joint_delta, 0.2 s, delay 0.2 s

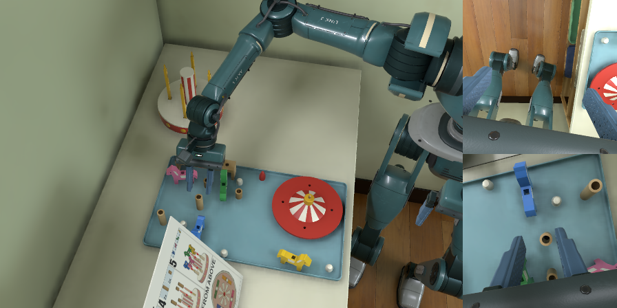R joints 105 102 -121 90 -81 51 -30, 370 -591 891, 40 9 -91, 23 -97 1, 37. L joints 100 8 -86 102 -79 93 -85, 349 -47 1060, 0 0 -100, 0 -100 0, 110. Torso joints 415. Base. Camera 877 -272 1870, -53 -24 -82, -40 91 -1

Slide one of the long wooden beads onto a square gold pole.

R479475454473538436472500 B500500500
